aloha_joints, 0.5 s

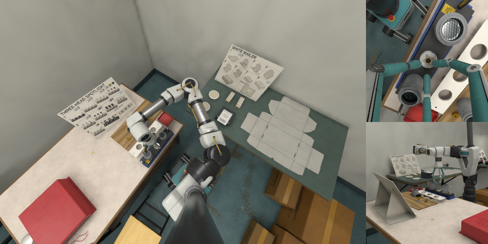R joints 102 30 -91 117 -84 90 -103, 387 -16 113, -3 -1 -100, 99 17 -3, 26, tips 0 -19 199, 17 10 199, -17 10 200. Torso joints 250. Base. Camera 130 -45 987, 26 -25 -93, -70 -71 0
[1.787, 0.530, -1.595, 2.043, -1.467, 1.564, -1.797, 0.15, 0.000, -0.019, 0.199, 0.017, 0.010, 0.199, -0.017, 0.010, 0.200, 0.250, 0.000, 0.000, 0.000]

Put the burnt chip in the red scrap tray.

[1.731, 0.530, -1.637, 2.046, -1.534, 1.525, -1.796, 0.15, 0.000, -0.019, 0.199, 0.017, 0.010, 0.199, -0.017, 0.010, 0.199, 0.250, 0.000, 0.000, 0.000]
